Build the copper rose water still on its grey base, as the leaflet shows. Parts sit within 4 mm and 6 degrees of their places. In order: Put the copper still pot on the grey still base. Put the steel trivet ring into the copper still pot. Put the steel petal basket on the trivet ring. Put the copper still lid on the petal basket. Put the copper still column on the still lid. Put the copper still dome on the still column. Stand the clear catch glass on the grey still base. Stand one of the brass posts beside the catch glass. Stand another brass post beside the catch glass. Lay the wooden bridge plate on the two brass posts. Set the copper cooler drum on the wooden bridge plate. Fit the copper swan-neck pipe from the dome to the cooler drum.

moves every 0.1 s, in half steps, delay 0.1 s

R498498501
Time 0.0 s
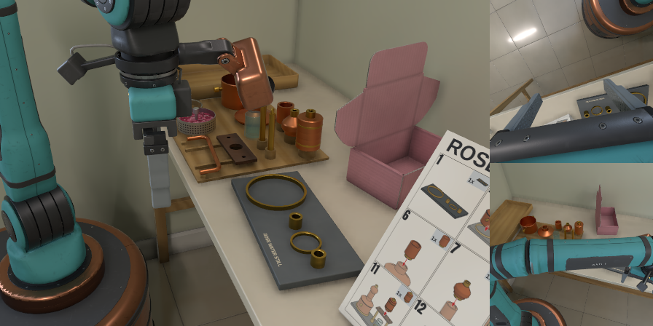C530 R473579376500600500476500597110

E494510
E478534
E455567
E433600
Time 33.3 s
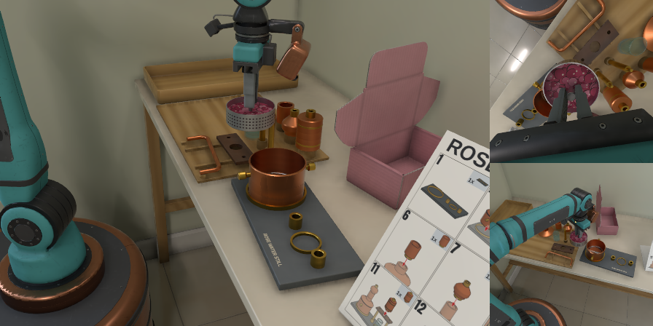C530 R504591466500600501522499597015

R566520386498504499500
R552534409498504499500
R538540435
R520532464
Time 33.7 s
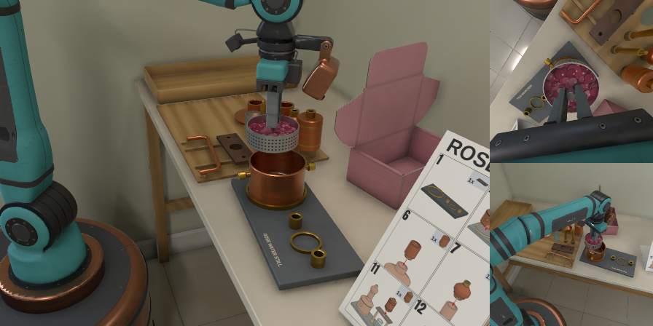C530 R514595449500600500525500597015

hold
R501506496
hold
hold
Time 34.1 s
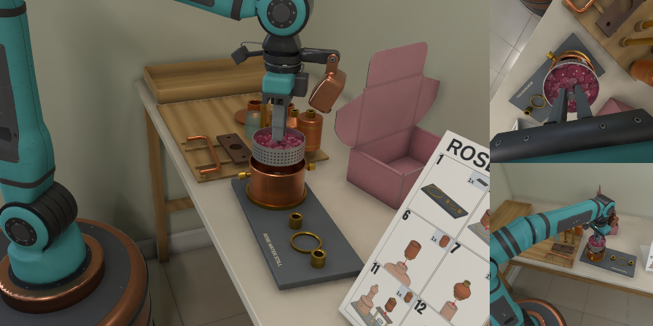C530 R516598446500600500525500597015

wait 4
R499496502
hold
hold
R499508502
R499520502
R499528502
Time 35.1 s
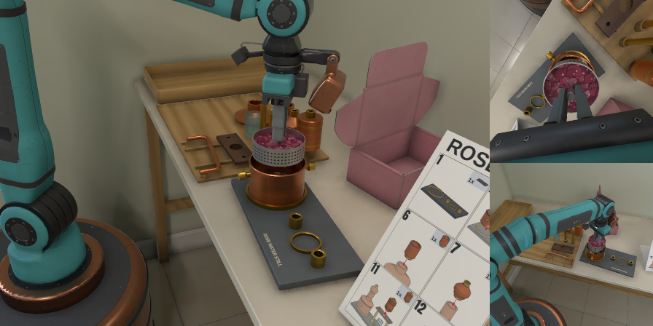C530 R516598446500600500525500597015

R498530500
R498536500
R498548500
R498556500
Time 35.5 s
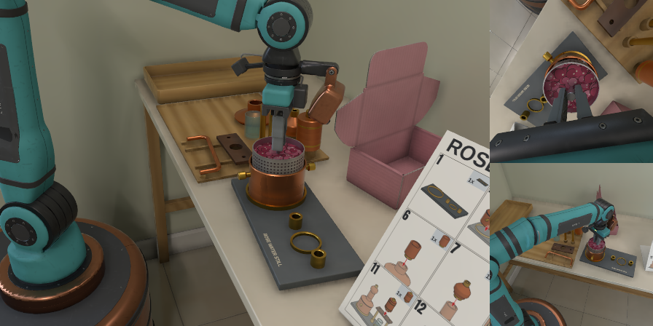C530 R516604446500600500525500597015

R499558502
R496550501
R496538501
R498522500
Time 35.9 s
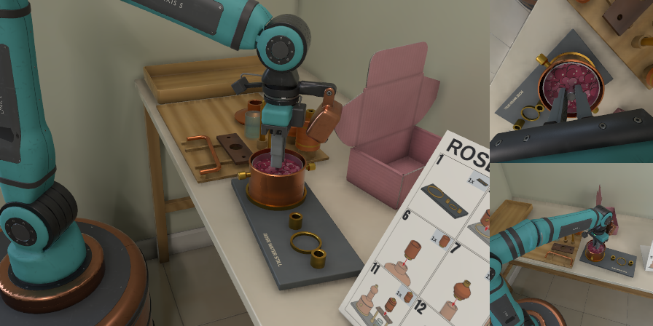C530 R516613446500600500525500597015

hold
hold
hold
R499500502500500500515
hold
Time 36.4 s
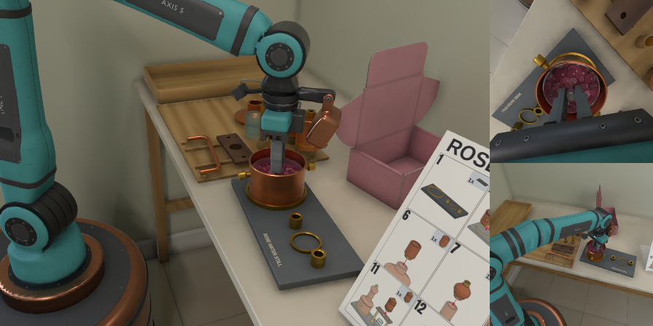C530 R516615446500600500525500597015

hold
hold
R498482500
R496456501
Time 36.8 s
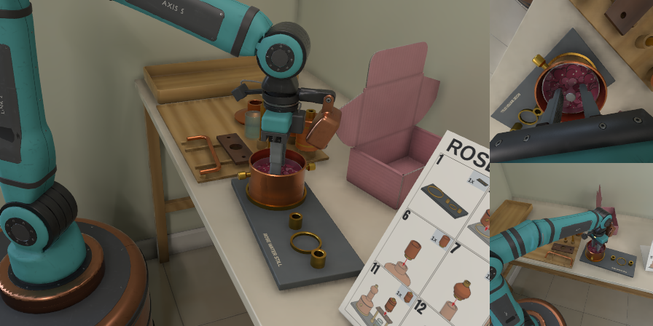C530 R517616446500600500525500597030

R495426514500498500500
R493402539500494500500
R491396570500486500500
R488404600500480500500
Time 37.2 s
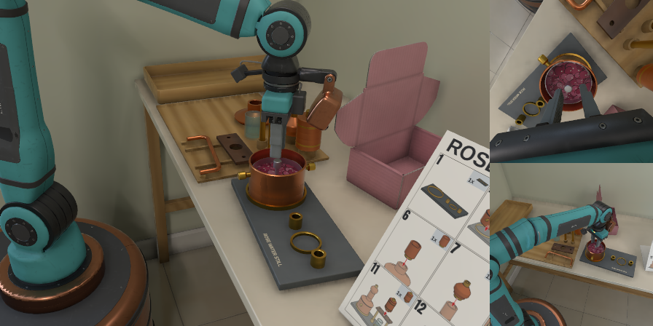C530 R516607448500600500524500597030

R484420620500476500500
R484436634500474500500
R485450642500474500532
R484464647502472500500
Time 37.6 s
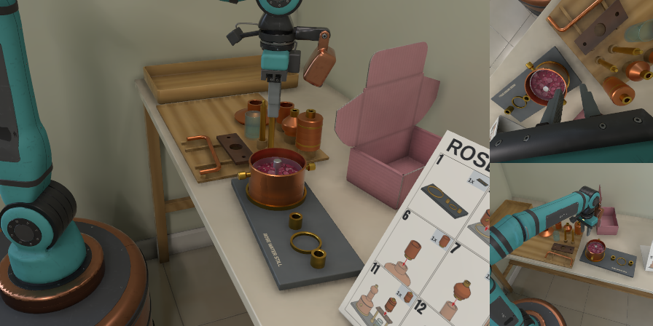C530 R514593468500600499511501599031

R483478650502472500500
R484488651502472500500
R482498650502472500500
R484510650502472500500
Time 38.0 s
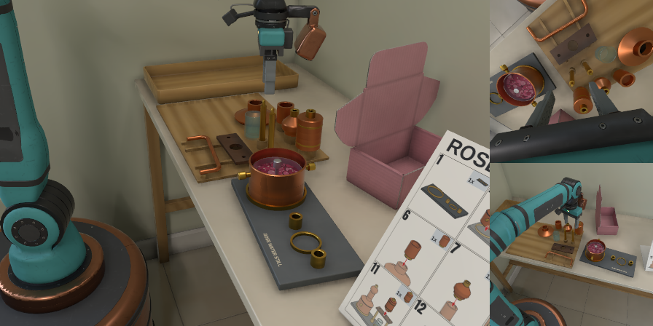C530 R512589491500600499496501600062

R483522647502472500500
R485534647502472500500
R484546643502472500500
R485560640502474500500
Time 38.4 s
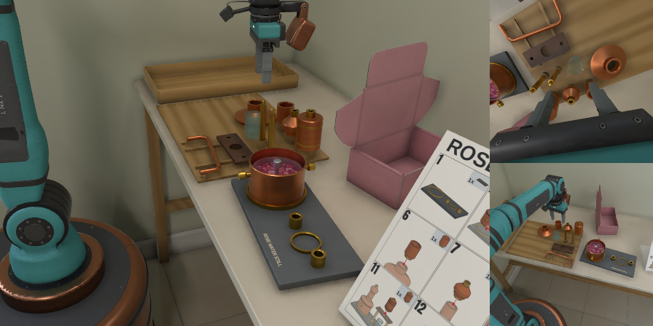C530 R510592514500600499480501598062

R486574630502476500500
R488588619502478499500
R488594597502482499500
R491590566500488500500
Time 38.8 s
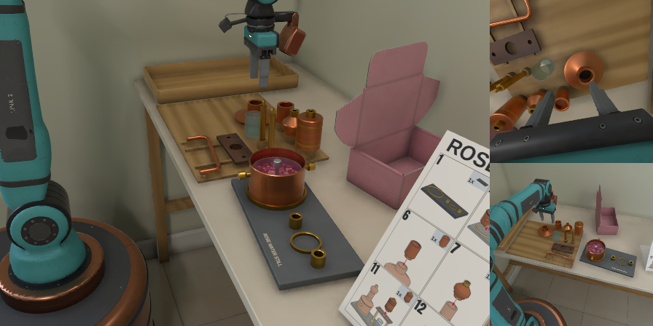C530 R508604534500600500468500595062

R495570538500492500500
R497544518
hold
R497504501503500499500
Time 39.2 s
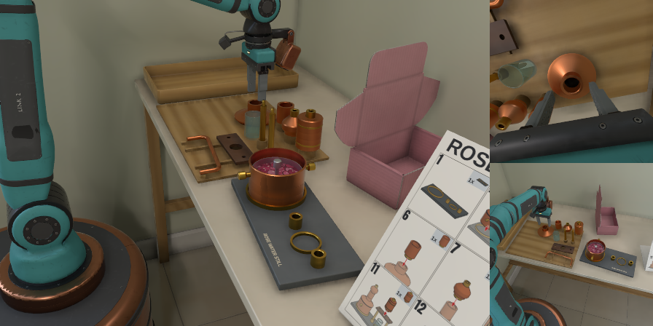C530 R507615541500600499463501593062

hold
hold
hold
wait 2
R499498497
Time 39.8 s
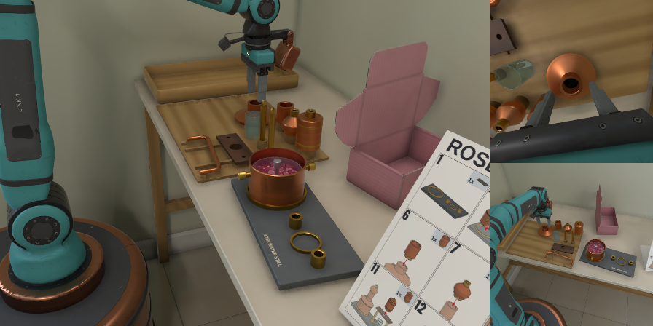C530 R507615541501600500463500593062

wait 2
R499516497
R498534499499500502500
R498546499
R498546499
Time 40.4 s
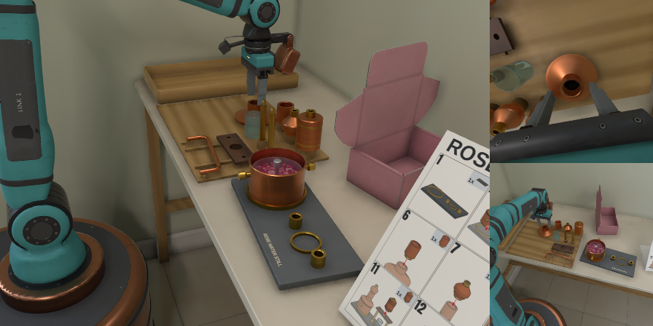C530 R507617541500600500463500593062

R498532499
hold
hold
R499500497500500500460
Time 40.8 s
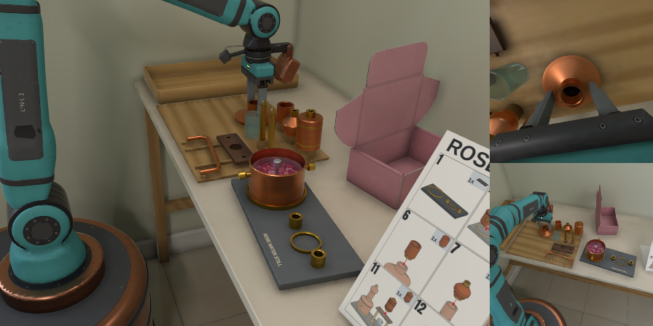C530 R507624541500600500463500593062

R499498497500500500460
R499498497500500500460
R498498499500500500490
R498494499500500500490
R498478499500500500490
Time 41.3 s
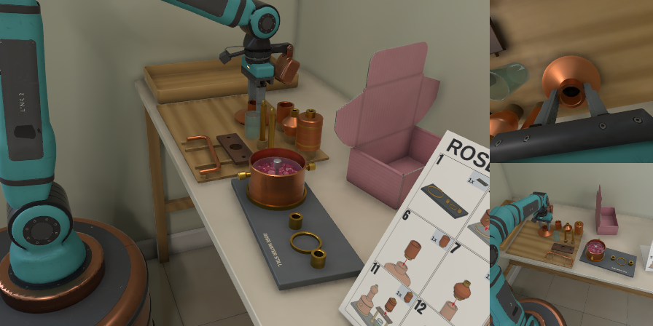C530 R507624541500600500463500593043

R498460499
R498448499
R498448499
R498460499
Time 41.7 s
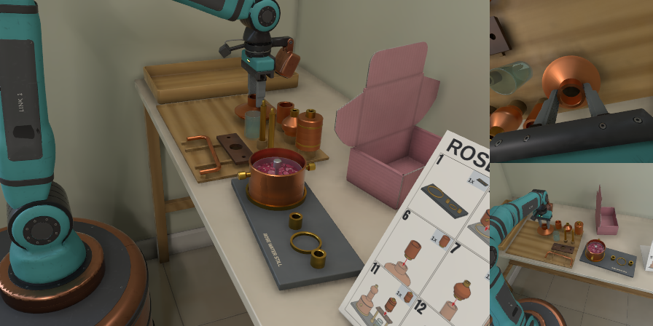C530 R507620541500600500463500593043

hold
hold
hold
hold
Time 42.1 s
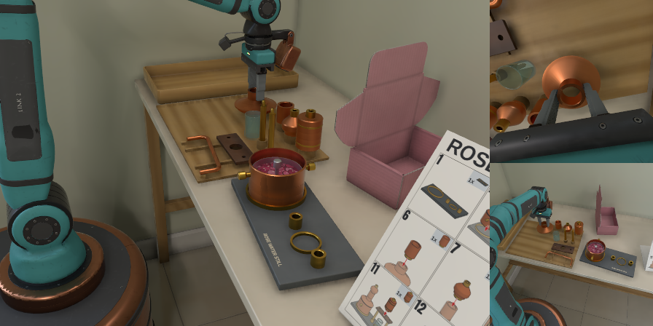C530 R507615541500600500463500593043

R500468496
R499436491
R501400477
R502382458500502500500
R506382431
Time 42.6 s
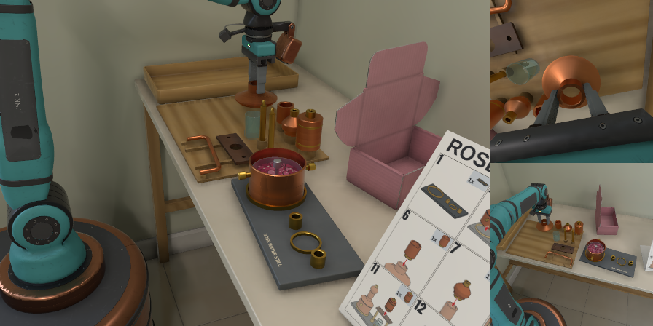C530 R507608540500600500463500593043

R508392409500504500500
R509412388
R510430373500504500500
R511450363498504499500
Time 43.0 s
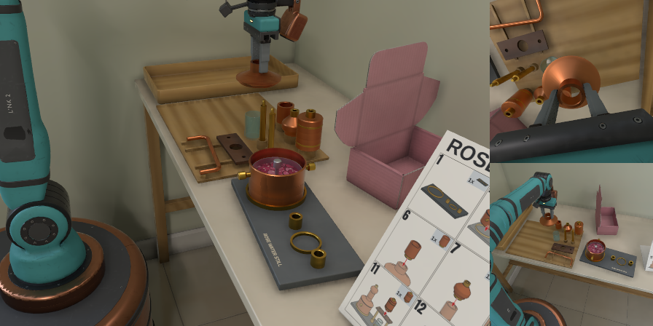C530 R509591527500600500465500594043

R512464357498504499500
R513476354498504499500
R513486352498504499500
R513494350498506499500
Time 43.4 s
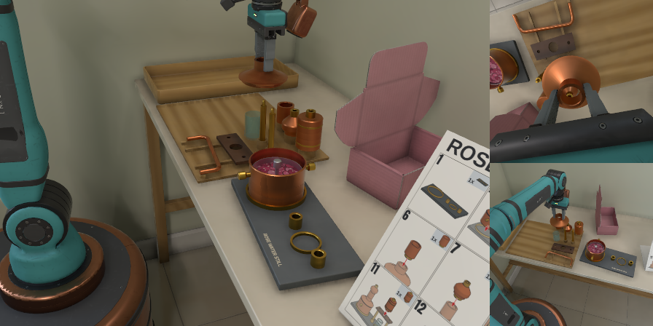C530 R511584506500600500467499594043

R512500350
R513506350498506499500
R513512353
R514518353498504499500
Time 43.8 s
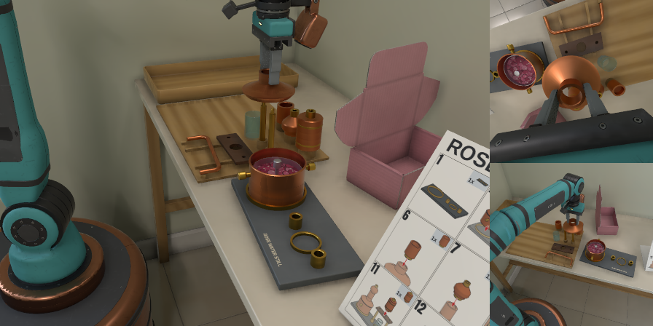C530 R513584482500600500469500595043

R512528355498504499500
R512542359498504499500
R512554372500504500500
R509564400
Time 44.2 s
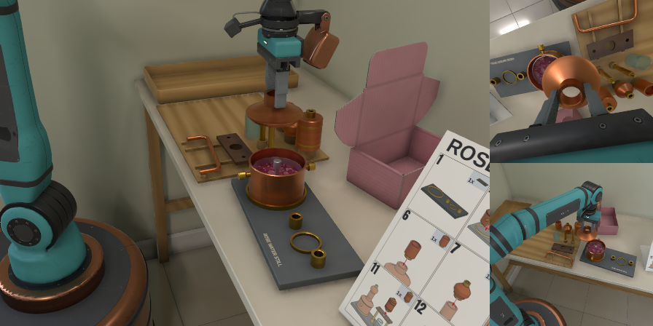C530 R515588460500600500472500596043

R505564433
R502548465498502499500
R500526485
hold
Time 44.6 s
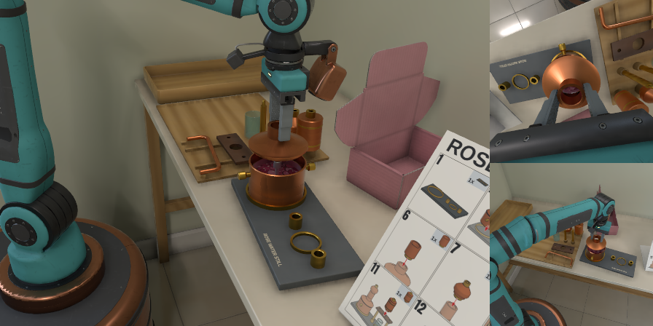C530 R517598447500600501473499596043

hold
hold
R498498501
hold
hold
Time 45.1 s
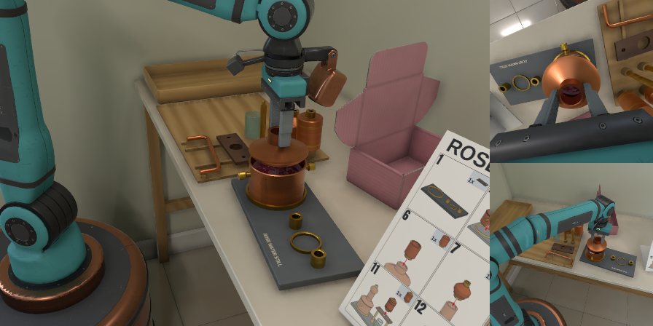C530 R517599446500600500474500596043

R497496503
hold
hold
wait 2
R498508501
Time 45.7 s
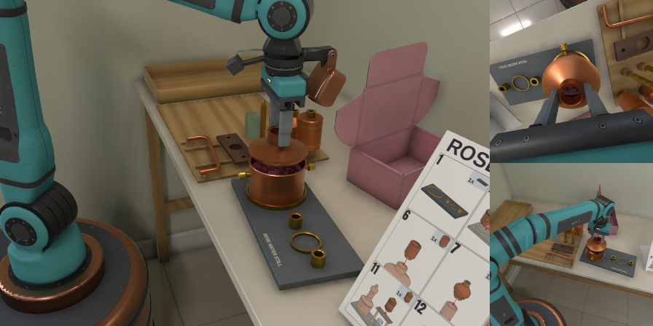C530 R517599446500600500474500596043

R498516501
R498524501
R499522502
R498520501
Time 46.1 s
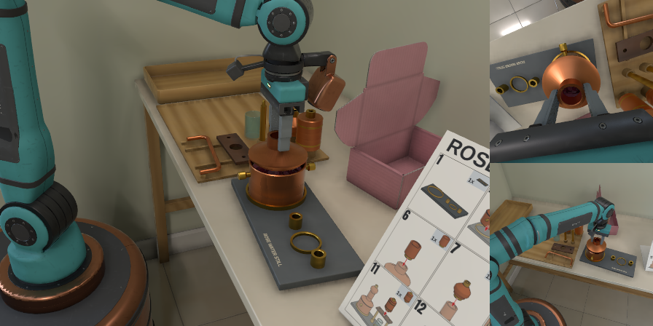C530 R517602446500600500474500596043

R498518501
R498512501
hold
hold
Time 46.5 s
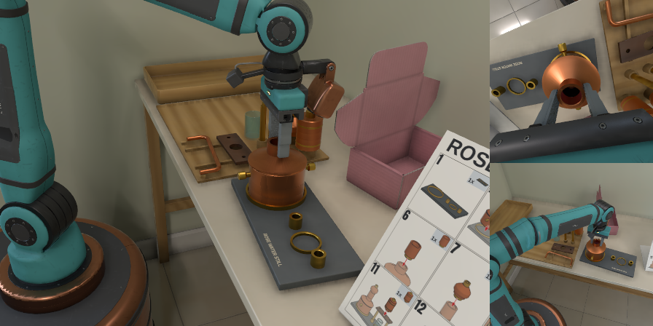C530 R517605446500600500474500596044

R498500501500500500514
hold
hold
hold
R498492501
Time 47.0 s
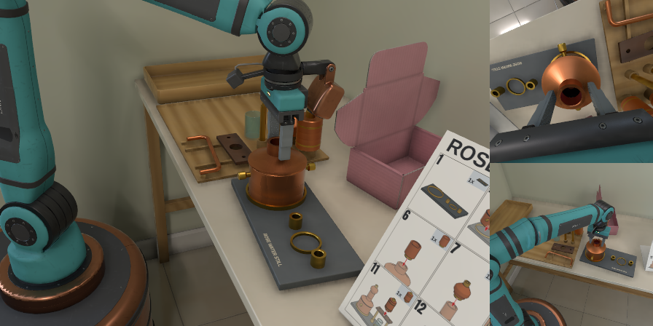C530 R517605446500600500474500596058

R498468501
R498442508500498500500
R503424536500492500500
R504422574500484500500
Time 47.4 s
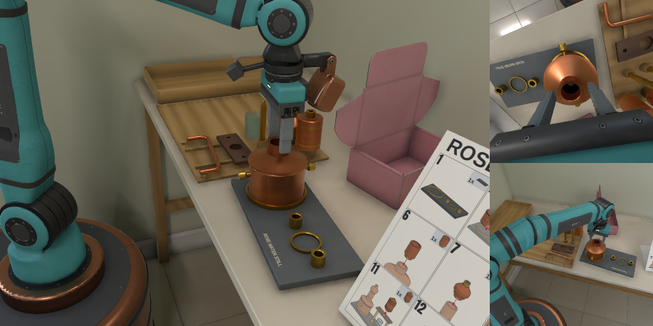C530 R517601447500600500473500596058

R510440611500476500500
R512462636500470500500
R514484647500468500500
R516498650500466500505
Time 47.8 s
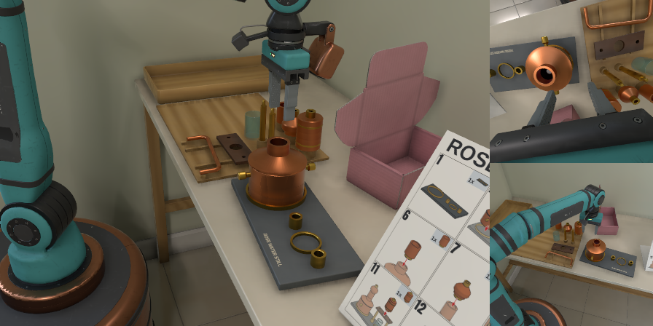C530 R518592460500600500463500593058

R517506652501466498500
R516512654503466499500
R516516654503466499500
R516522652502466501500
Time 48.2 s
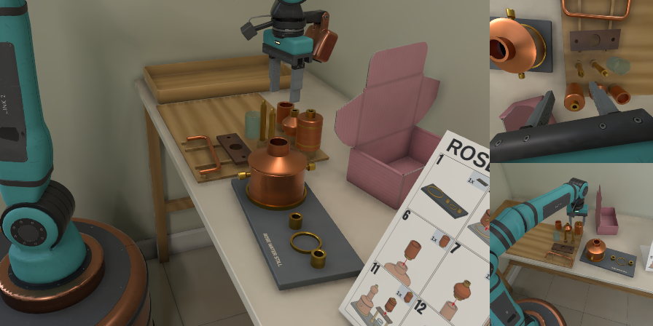C530 R521593487500600499445501583063

R516528652500466500500
R517536649500466500500
R515550643503468500500
R513564630503470500500
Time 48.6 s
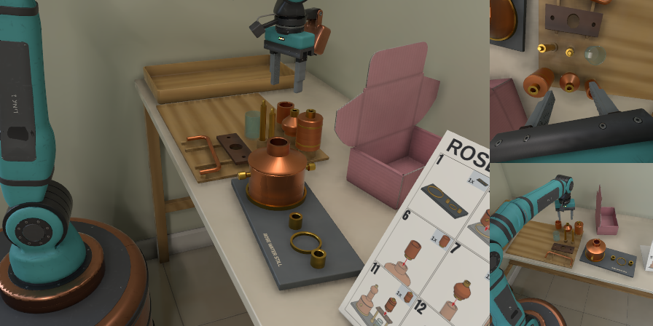C530 R524596508500600499432501573063

R509574600503478500500
R505572565501484499500
R502554533
hold
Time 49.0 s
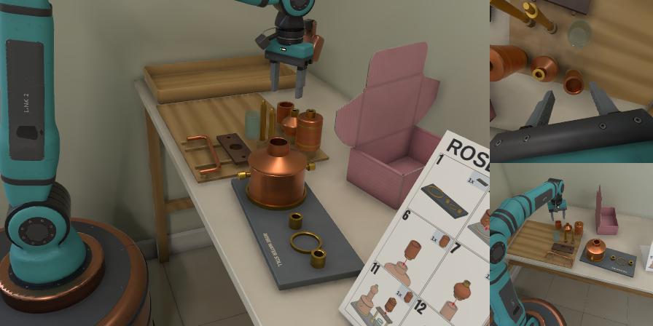C530 R526607525500600500423500563063

R498510504
R498502501
hold
hold
hold
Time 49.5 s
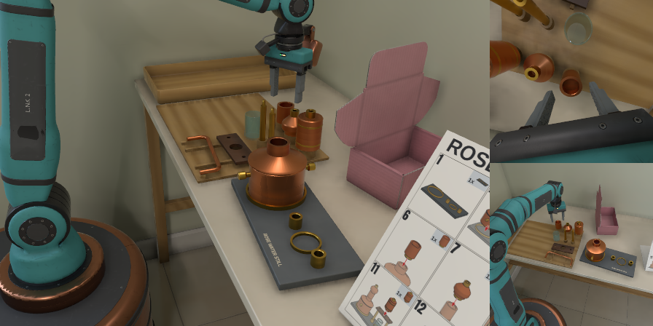C530 R526611527501600500422500562063

hold
R499498498
R500498497
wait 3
R499518498
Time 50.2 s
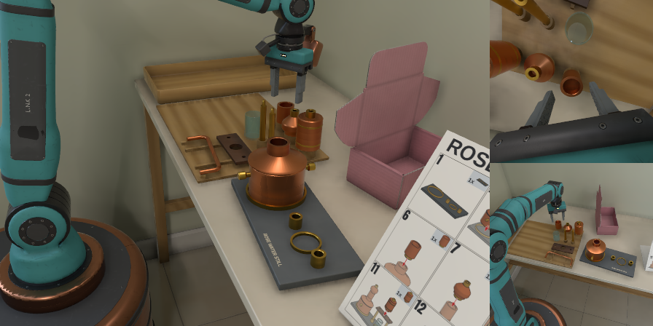C530 R526611527501600500422500562063

R499538498498500501500
R499554498
R497554500
R497538500
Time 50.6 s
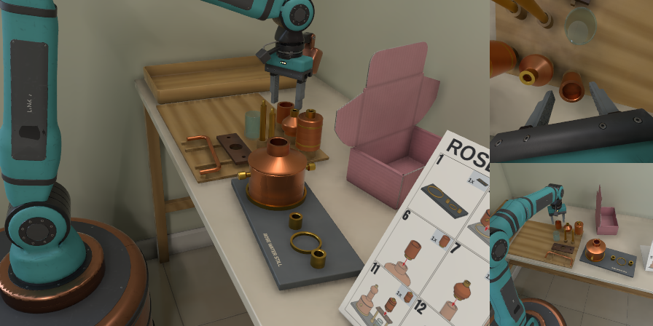C530 R526616527500600500422500562063

R497520500
hold
R499500498500500500460
R499498498500500500460
